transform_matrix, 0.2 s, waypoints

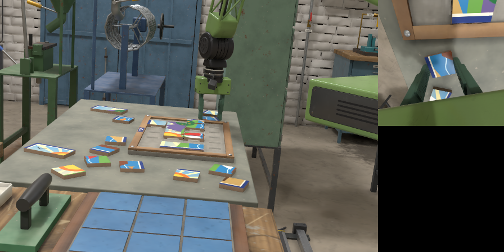R 847 -140 -1, 0 0 -100, 48 88 0, 54. Base. Camera -442 1034 391, 74 -63 -24, -63 -77 8
matrix: -0.880 0.476 -0.004 0.847 0.476 0.880 0.001 -0.140 0.004 0.000 -1.000 -0.001; gripper: 0.054
base: 0.000 0.000 0.000

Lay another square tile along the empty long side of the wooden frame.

matrix: -0.879 0.476 -0.003 0.846 0.476 0.879 0.001 -0.140 0.004 -0.001 -1.000 0.013; gripper: 0.043
